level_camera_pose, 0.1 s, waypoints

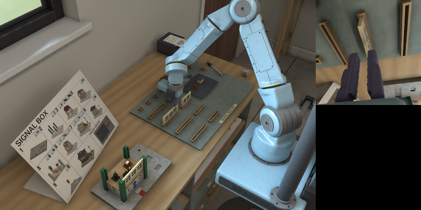R 67 964 1059, -1 100 0, 80 1 -60, 13. Base. Camera 1062, 0 68 73, 100 0 0
R517741515499600500580501440013 B500500500

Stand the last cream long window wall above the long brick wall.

R517749515499600501580501440013 B500499500
